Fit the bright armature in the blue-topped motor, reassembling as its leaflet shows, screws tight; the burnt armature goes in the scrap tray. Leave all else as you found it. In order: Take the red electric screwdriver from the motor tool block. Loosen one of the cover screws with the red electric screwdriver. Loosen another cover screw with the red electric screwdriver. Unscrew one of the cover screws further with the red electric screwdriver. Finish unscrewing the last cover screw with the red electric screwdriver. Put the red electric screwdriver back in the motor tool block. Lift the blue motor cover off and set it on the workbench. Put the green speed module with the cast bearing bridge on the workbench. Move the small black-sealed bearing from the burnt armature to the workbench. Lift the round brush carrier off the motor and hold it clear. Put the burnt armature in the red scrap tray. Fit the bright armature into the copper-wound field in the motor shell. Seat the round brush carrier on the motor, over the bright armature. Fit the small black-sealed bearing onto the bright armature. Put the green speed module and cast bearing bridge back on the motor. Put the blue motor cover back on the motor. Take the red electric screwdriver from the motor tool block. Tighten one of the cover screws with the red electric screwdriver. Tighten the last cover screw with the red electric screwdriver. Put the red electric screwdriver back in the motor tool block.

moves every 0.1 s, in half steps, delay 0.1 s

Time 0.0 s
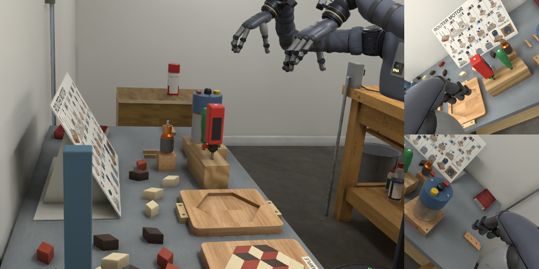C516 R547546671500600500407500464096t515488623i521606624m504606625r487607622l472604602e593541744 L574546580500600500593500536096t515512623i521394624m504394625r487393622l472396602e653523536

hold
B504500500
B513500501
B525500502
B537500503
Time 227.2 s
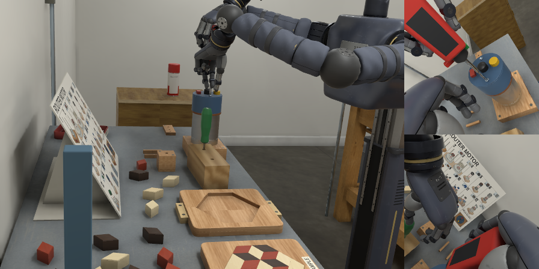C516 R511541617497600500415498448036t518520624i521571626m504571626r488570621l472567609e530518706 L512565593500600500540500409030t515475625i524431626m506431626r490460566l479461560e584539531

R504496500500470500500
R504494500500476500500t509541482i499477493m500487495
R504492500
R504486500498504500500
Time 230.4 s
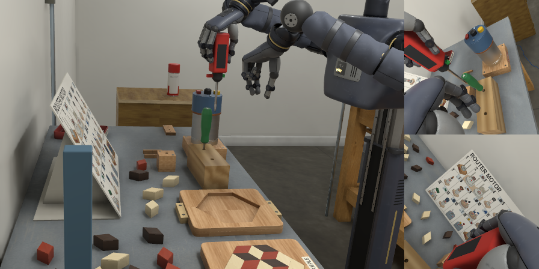C516 R514543576497600504413499450034t523522624i520572626m504570625r487567621l472567609e529512665 L541559549500600500558500419030t515475625i524431626m506431626r490460566l479461560e621540501

R503584450500508502500e507534450 L558486417500490500500
R503576464500506502500e507528464 L558486415500488498500
R502564478 L560488415498488498500
R502550490 L558488417498490498500
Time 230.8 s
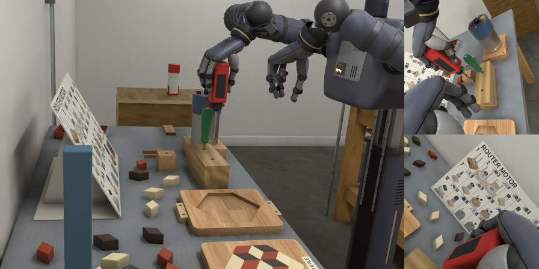C516 R515561564496600505410499455034t523522624i520572626m504570625r487567621l472567609e530520653 L554556530500600501565501424030t515475625i524431626m506431626r490460566l479461560e639539496

R502534498 L554486423500490500500
R502518502 L545488433500490500500e554484497
R500504502 L539490445500492500500
R500498502 L531492457
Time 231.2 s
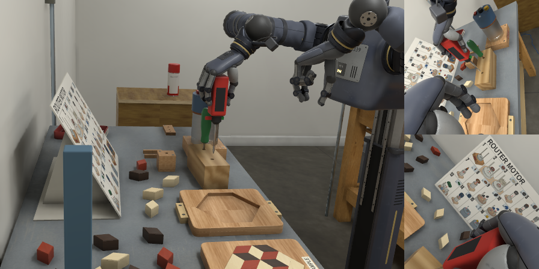C516 R515570562496600505410498456034t523522624i520572626m504570625r487567621l472567609e530524652 L567553511500600500571500430030t515475625i524431626m506431626r490460566l479461560e653536494

Rt498540484r501494498 L521496470500496498500
L510498484
hold
hold
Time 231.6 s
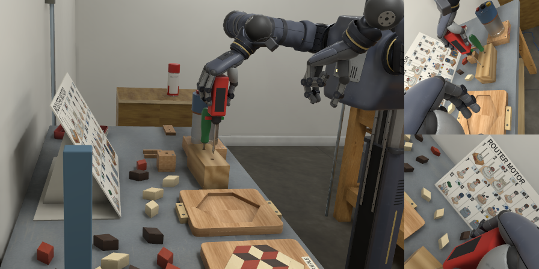C516 R515570562496600505410498456034t524522624i520572626m504570625r488566621l472567609e530525652 L571553505500600501573500432030t515475625i524431626m506431626r490460566l479461560e657536495

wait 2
R502496500
R502492502
R504490502
hold
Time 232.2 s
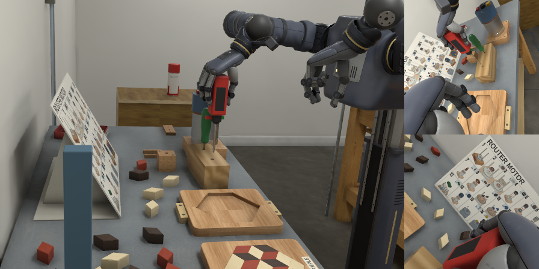C516 R515569563496600505410498456034t524522624i520572626m504570625r488566621l472567609e530524652 L571553505500600500573500432030t515475625i524431626m506431626r490460566l479461560e657536495

hold
hold
R498510500
R494522500
R496526500
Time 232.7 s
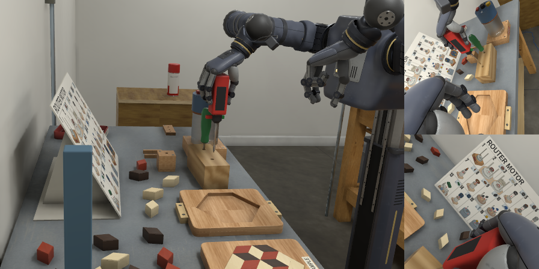C516 R515569563496600505410498456034t524522624i520572626m504570625r488566621l472567609e530525652 L571553506500600500573500432030t515475625i524431626m506431626r490460566l479461560e657536495

R500522502
R502512502
hold
hold
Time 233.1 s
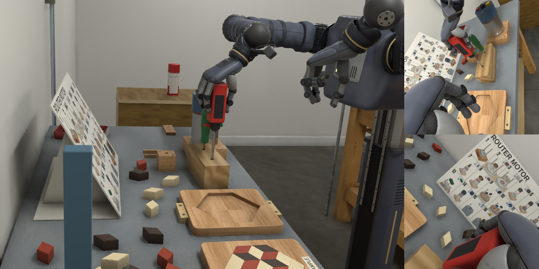C516 R514575563496600505410498456034t524522624i520572626m504570625r488566621l472567609e530528652 L570553506500600500573500432030t515475625i524431626m506431626r490460566l479461560e657536495

R500516500
R500536500e500512496
R500550502 L500500502
R500548502
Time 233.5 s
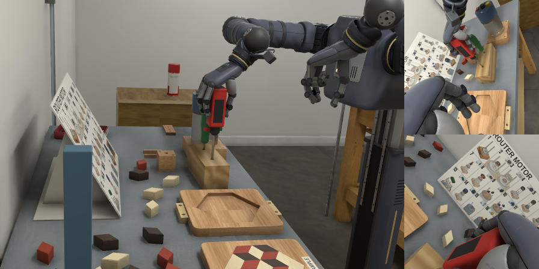C516 R514579562496600505410498456034t524522624i520572626m504570625r488566621l472567609e530529652 L571553506500600500573500432030t515475625i524431626m506431626r490460566l479461560e657536495

R502540502
R502528500
R502514500
hold
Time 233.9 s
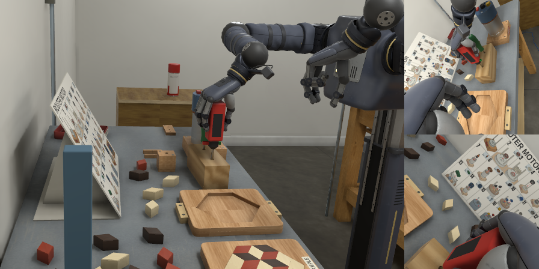C516 R514588563496600505410498456034t524522624i520572626m504570625r488566621l472567609e530534652 L570553506500600500573500432030t515475625i524431626m506431626r490460566l479461560e657536495

hold
R500498502t498531490i501482495m500491497r500496499
Rt499511498i500494499m500497499r500499500
Rt500499500i500501500m500501500r500501500l500501500
Rt500498500i499502500m500502500r500502500l500503500
Rt500498500i499503500m500503500r500504500l500504500
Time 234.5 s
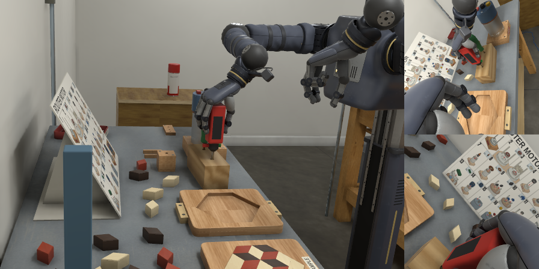C516 R514589563496600505410498456037t524520624i520573626m503570625r487567621l472567609e530535652 L571553506500600500573500432030t515475625i524431626m506431626r490460566l479461560e657536495

Rt500497500i500504500m500504500r500504500l500505500
Rt496490500i500511500m501511500r500513500l500515500
Rt494486500i501514500m501515500r500514501l500517500
Rt493490500i501509500m501511500r500514500l501513500
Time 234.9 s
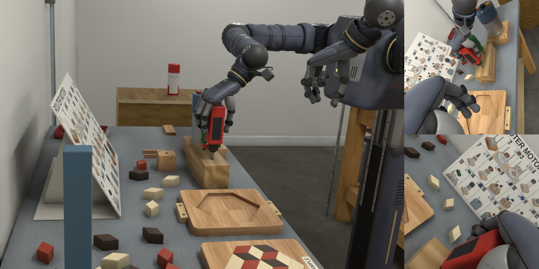C516 R514589563496600505410498456048t523515625i520579626m503576626r487573621l472575609e530535652 L571553506500600500573500432030t515475625i524431626m506431626r490460566l479461560e657536495

Rt495496500i501502500
Rt497500500
R500500500t498501500l500502500
R500498500
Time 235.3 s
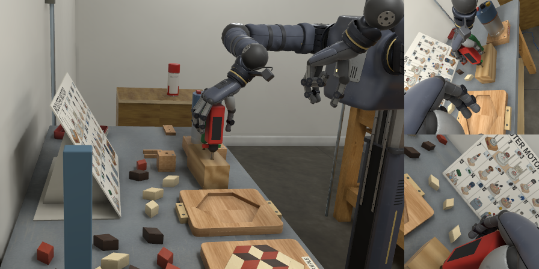C516 R514589563496600505410498456066t516506625i521587626m504587626r487587621l473588609e530535652 L571553506500600500573500432030t515475625i524431626m506431626r490460566l479461560e657536495

R500484500
R500464500
R500444502
R500430502e502458498
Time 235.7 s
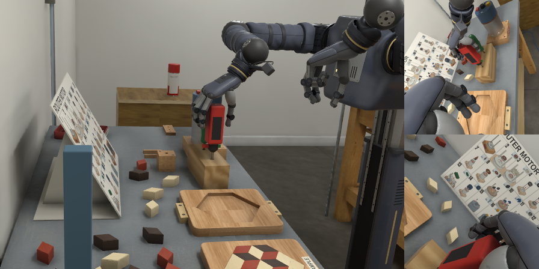C516 R514585562496600505410498456066t515506625i521587626m504587626r487587621l473588609e530533652 L571553506500600500573500432030t515475625i524431626m506431626r490460566l479461560e657536495

R500424500e502454500
R502422500e504458498 Le504496502
R502424502
R506432506
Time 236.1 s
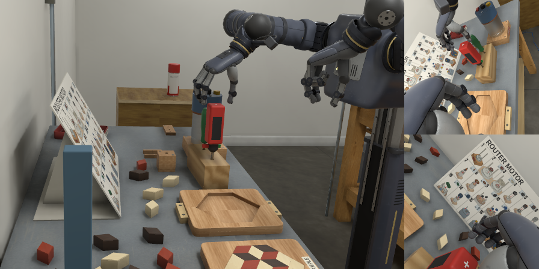C516 R514567563496600505410498456066t515506625i521587626m504587626r487587621l473588609e530524652 L571553506500600500573500432030t515475625i524431626m506431626r490460566l479461560e658535495

R518442516
R531456529498498498500
R537470537498496498500
R535478537498496498500
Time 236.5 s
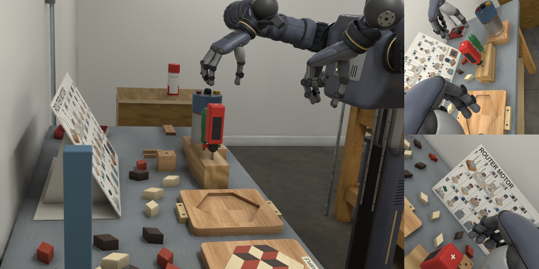C516 R518556566496600504411498455066t515506625i521587626m504587626r487587621l473588609e530518655 L571553506500600500573500432030t515475625i524431626m506431626r490460566l479461560e657535495

R527486529500496498500e495488526
R520490518e498490518
R510496508500500498500e500494508
hold
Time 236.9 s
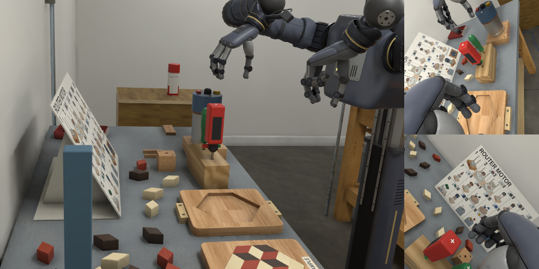C516 R525553573497600503412499453066t515506625i521587626m504587626r487587621l473588609e529516661 L571553506500600500573500432030t515475625i524431626m506431626r490460566l479461560e657535495

hold
hold
hold
hold
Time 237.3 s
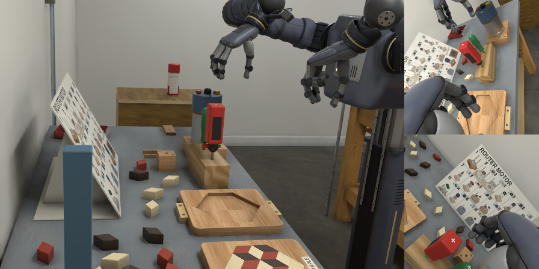C516 R525553572497600503412499453066t515506625i521587626m504587626r487587621l473588609e529515661 L571553506500600500573500432030t515475625i524431626m506431626r490460566l479461560e657535495

hold
hold
hold
hold
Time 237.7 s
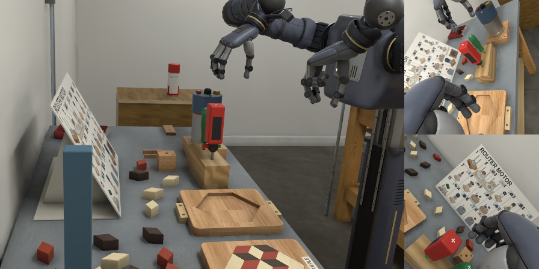C516 R525553572497600503412499453066t515506625i521587626m504587626r487587621l473588609e529515661 L571553506500600500573500432030t515475625i524431626m506431626r490460566l479461560e657535495

hold
hold
hold
hold
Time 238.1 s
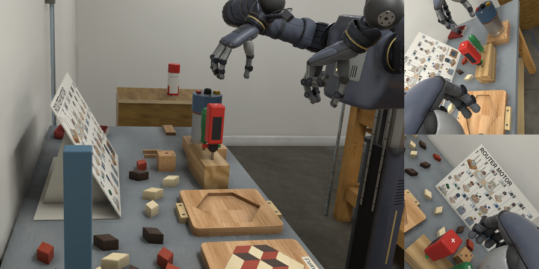C516 R525553572497600503412499453066t515506625i521587626m504587626r487587621l473588609e529515661 L571553506500600500573500432030t515475625i524431626m506431626r490460566l479461560e657535495

done
